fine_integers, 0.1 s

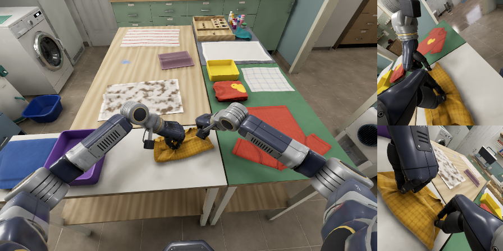R 543 -86 40, 0 0 -100, 86 51 0, 0, tips 15 39 125, 17 52 126, 7 44 66, -10 40 59, -21 40 53. L 491 27 44, 0 0 -100, -19 98 0, 0, tips 15 -38 125, 17 -50 125, 7 -44 63, -10 -41 57, -22 -41 52. Base. Camera 112 -4 621, 64 -3 -76, -5 -100 0
54255,-8578,4048,-15493,-27318,35,0,1476,3885,12524,1663,5190,12577,662,4394,6580,-951,4030,5885,-2114,3975,5323,49075,2718,4375,-2958,31263,72,0,1527,-3776,12513,1683,-5007,12524,662,-4414,6334,-971,-4086,5711,-2167,-4093,5157,0,0,0

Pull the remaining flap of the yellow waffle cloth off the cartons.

52954,-8912,5577,-15129,-27510,42,8,1877,7052,11051,2251,2203,10976,662,4393,6375,-957,4115,5749,-2108,4072,5177,48057,2581,5611,-2919,30831,110,0,1815,-6987,11036,2274,-2112,10921,661,-4491,6303,-971,-4186,5611,-2151,-4148,5127,2,0,0
